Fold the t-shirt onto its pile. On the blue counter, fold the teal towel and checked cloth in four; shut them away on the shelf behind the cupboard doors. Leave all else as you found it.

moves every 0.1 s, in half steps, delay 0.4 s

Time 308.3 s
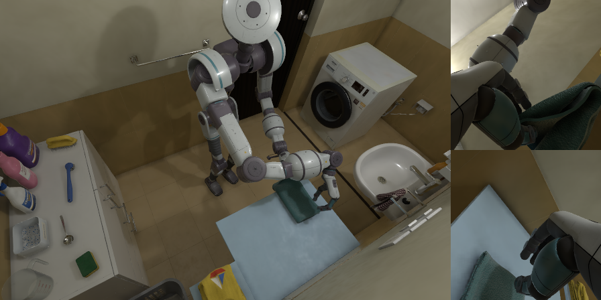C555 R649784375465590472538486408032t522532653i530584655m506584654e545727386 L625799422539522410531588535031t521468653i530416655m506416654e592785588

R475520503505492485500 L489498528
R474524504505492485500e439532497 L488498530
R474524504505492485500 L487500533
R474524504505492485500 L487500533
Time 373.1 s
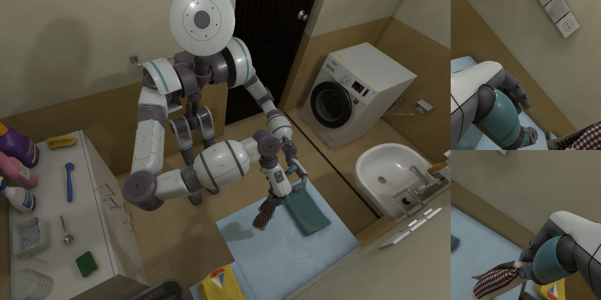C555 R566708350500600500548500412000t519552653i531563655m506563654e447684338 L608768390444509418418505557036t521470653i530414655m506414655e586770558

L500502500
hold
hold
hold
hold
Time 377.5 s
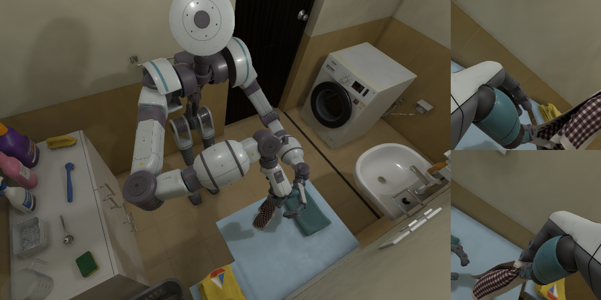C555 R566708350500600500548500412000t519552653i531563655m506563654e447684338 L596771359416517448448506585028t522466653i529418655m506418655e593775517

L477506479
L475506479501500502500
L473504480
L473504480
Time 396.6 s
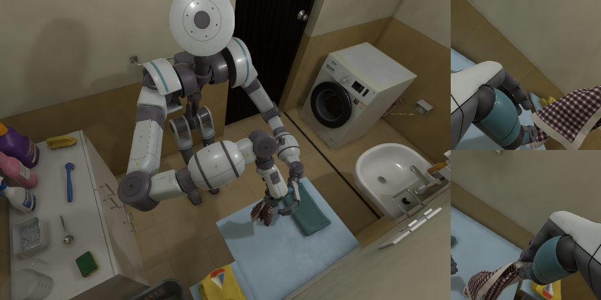C555 R562706348499600500548500412000t519552653i531563655m506563654e443685338 L591778365416516448448506585030t521467653i530417655m506416655e595773526

hold
hold
hold
hold
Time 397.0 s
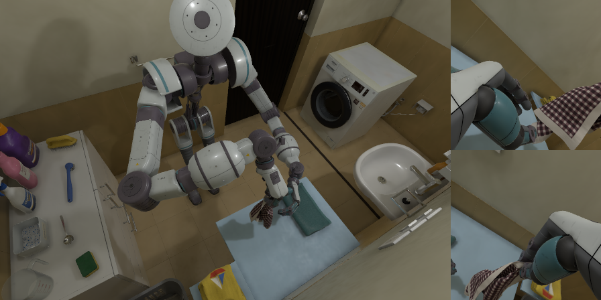C555 R562706348499600500548500412000t519552653i531563655m506563654e443685338 L592780365416517448448506585030t521467653i530417655m506416655e594774526

hold
hold
L501500502
hold
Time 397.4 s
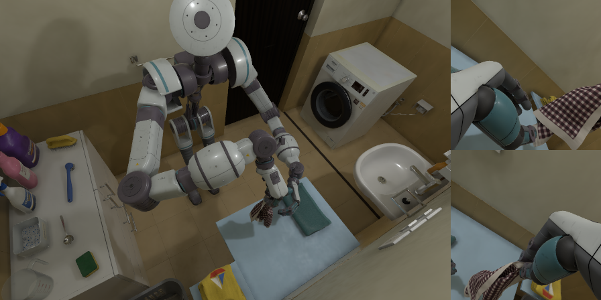C555 R562706348499600500548500412000t519552653i531563655m506563654e443685338 L592780365416517448448506585030t521467653i530417655m506416655e594774526

hold
hold
hold
hold
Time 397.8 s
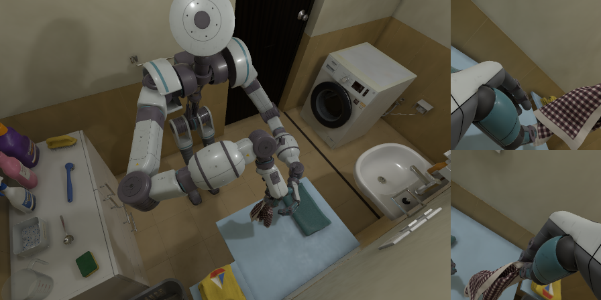C555 R562706348499600500548500412000t519552653i531563655m506563654e443685338 L592780366416517448448506585030t521467653i530417655m506416655e594773526

hold
hold
hold
Le511490502
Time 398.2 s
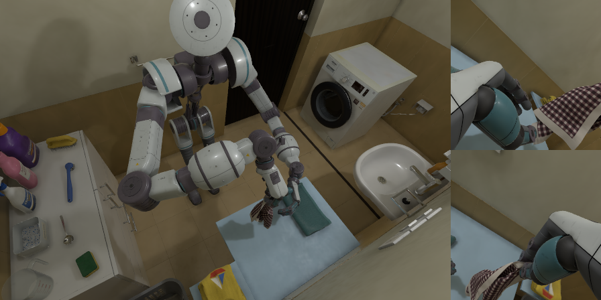C555 R562706348499600500548500412000t519552653i531563655m506563654e443685338 L592780366416517448448506585030t521467653i530417655m506416655e594773526

Le525482503
Le532476505
L499506503501498502500e526480507
R502498499500506500500 L498504501500494500500
R502498499499510498500 L496506501500486500500
R504500499499516498500e515488499 L491508504499478498500
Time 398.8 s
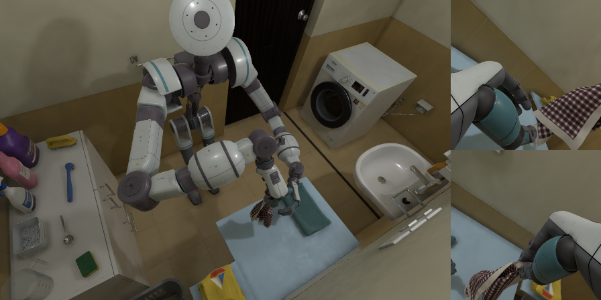C555 R562706348499600500548500412000t519552653i531563655m506563654e443685338 L592779365416517448448506585030t521467653i530417655m506416655e597772526

R505498496500520500500e516470498 L488510507497474499500
R507496495498524501500e519454499 L488510507497470499500
R507496495498524501500e519448499 L488512507497468499500
R507498495498526501500e520448501 L487512505497466497500e527474522
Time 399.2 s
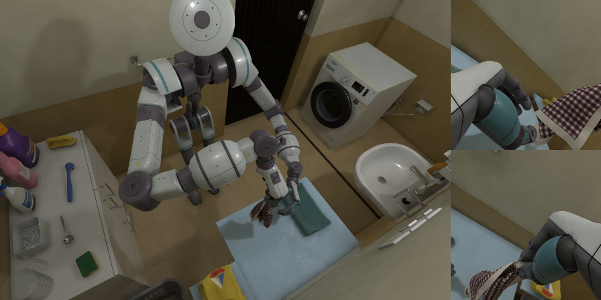C555 R562706348500600500545500411000t519552653i531563655m506563654e444685338 L591781365419517444444506583030t521467653i530417655m506416655e599769529

R507500495500526500500e520450503 L485514506497466499500e538466511
R507496495500526500500e521448505 L489510504497466499500e532472501
R507498495500524500500e521450505 L487516505499468498500e507494497
R507500495500524500500e524452506 L484516502499468496500e485516493
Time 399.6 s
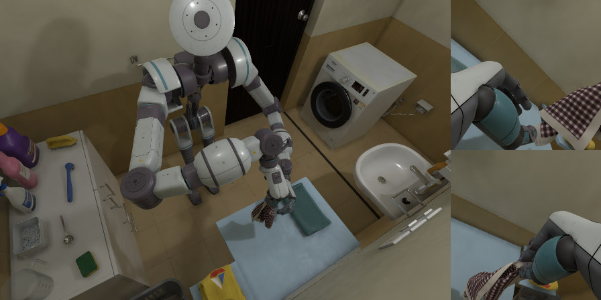C555 R564705347500600500531500405000t519552653i531563655m506563654e447677338 L590783366432516428429508569030t521467653i530417655m506417655e598769535

R507494495497526499500e524448508 L481508496497466497500e467530487
R507496495497526499500e525450510 L479508491497466499500
R507498495500526500500e525452510 L480506486497466499500
R507496495500526500500e526450512 L478502481497468499500
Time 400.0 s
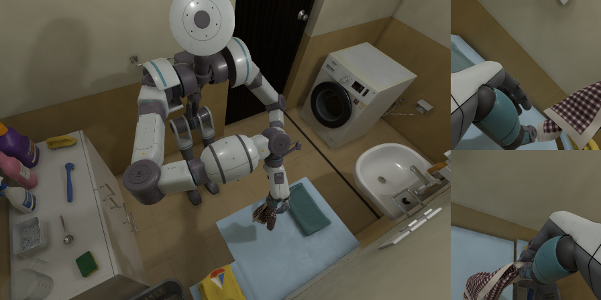C555 R565706346500600500513501401000t520552653i531563655m506563654e452667338 L588786366451516414414510550030t521467653i530417655m506417655e603765537

R507500495500524500500e526452512 L476504481497468499500
R507498497498522501500e525452514 L478500481497468497500
R505496496500522500500e523456515 L479502484497472497500
R503494497500518500500e518462513 L484500487497478499500
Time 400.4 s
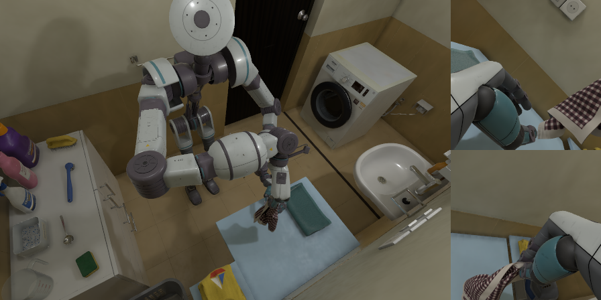C555 R567705345500600500494500400000t520552653i531563655m506563654e456656340 L585787364473515405405512528030t521467653i530417655m506417655e595771533

R501500497500512500500e512474508 L488504492498484501500
R502502499
hold
hold
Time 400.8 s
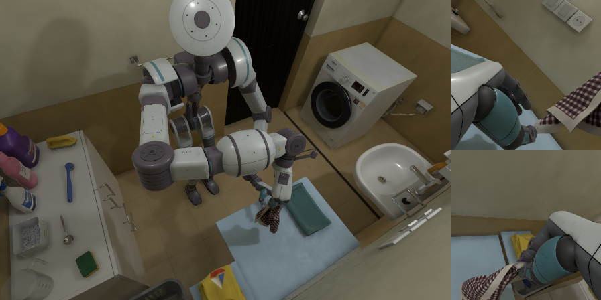C555 R568705344500600500478500403000t520552653i531563655m506563654e462647343 L582787361495513401401514507030t521467653i530417655m506417655e582781526

hold
hold
hold
hold
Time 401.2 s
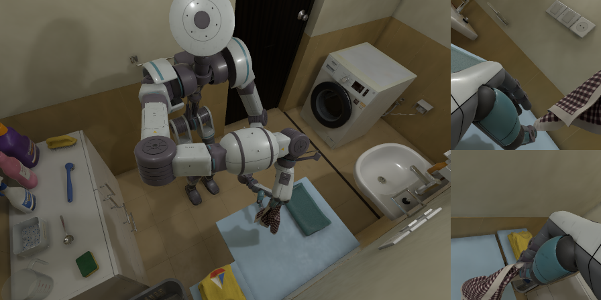C555 R568705344500600500473500404000t520552653i531563655m506563654e463643344 L581788360502512401401514500030t521467653i530417655m506417655e576784523

hold
hold
hold
L499498496
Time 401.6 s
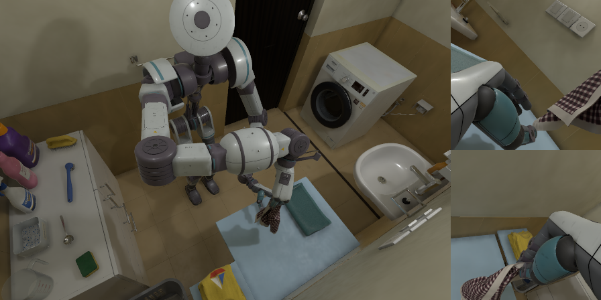C555 R568705344500600500473500404000t520552653i531563655m506563654e463644344 L581788360502512401401514500030t521467653i530417655m506417655e576784523

L495498491
L492496486499498498500
L490496485
L489496483
L488496481502500499500
R500500500 L491494478
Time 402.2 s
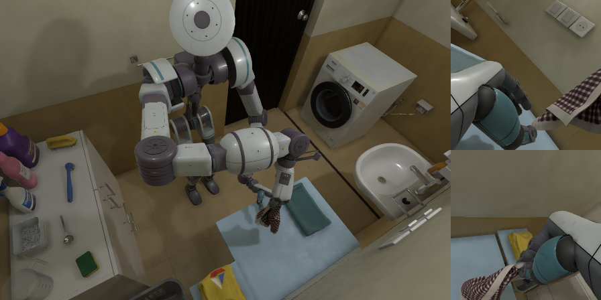C555 R568705344500600500473500404000t520552653i531563655m506563654e463644344 L580787359501512401401514500030t521467653i530417655m506417655e576784522

L496494478
L503496480
L506496481
L507496485
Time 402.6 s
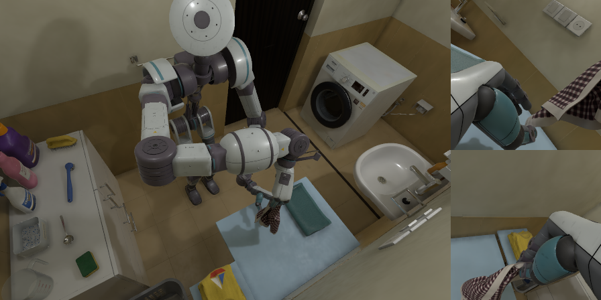C555 R568705344500600500473500404000t520552653i531563655m506563654e463644344 L578787355503512401401515499030t521467653i530417655m506417655e574785518

L505498490
hold
L502498499
hold
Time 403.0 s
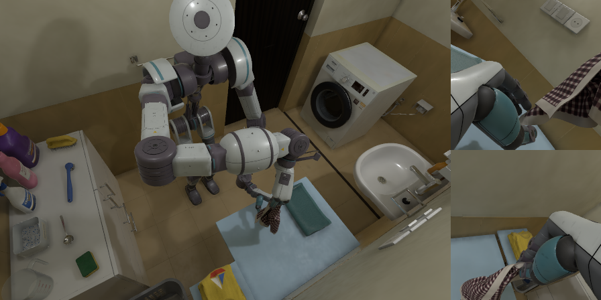C555 R568705344500600500473500404000t520552653i531563655m506563654e463644344 L579786351503512401401515499030t521467653i530417655m506417655e573785514

hold
hold
hold
hold
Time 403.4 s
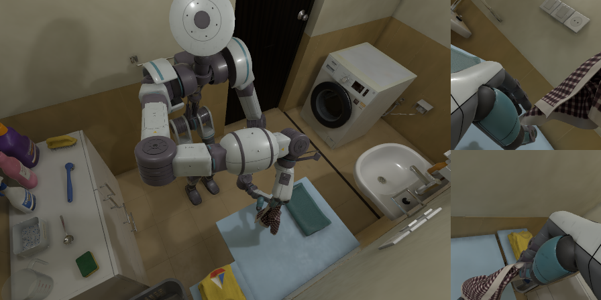C555 R568705344500600500473500404000t520552653i531563655m506563654e463644344 L579785350502513401401515499030t521467653i530417655m506417655e573785513

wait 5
L500500496
L501500491
L502498489
L502498489
hold
L501500497
hold
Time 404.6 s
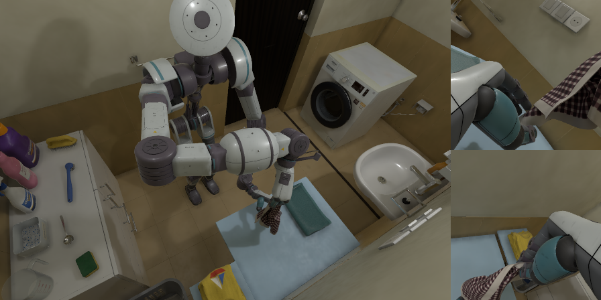C555 R568705344500600500473500404000t520552653i531563655m506563654e463644344 L579785349502512401401515499030t521467653i530417655m506417655e573785512

hold
hold
Lt500498500i500503500m500503500
Lt500496500i500506500m500505500
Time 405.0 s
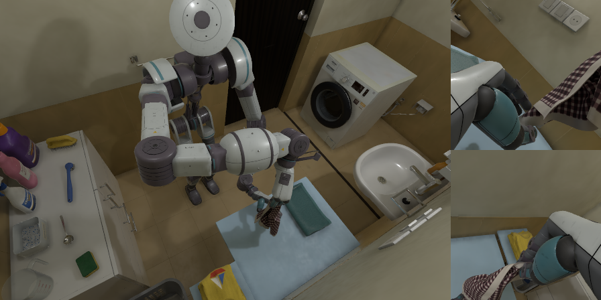C555 R568705344500600500473500404000t520552653i531563655m506563654e463644344 L580785347503512401401515499030t521467653i530417655m506417655e573785511

Lt500496500i500506500m500505500
Lt500496500i500506500m500505500
Lt500496500i500506500m500505500
Li500506500m500505500
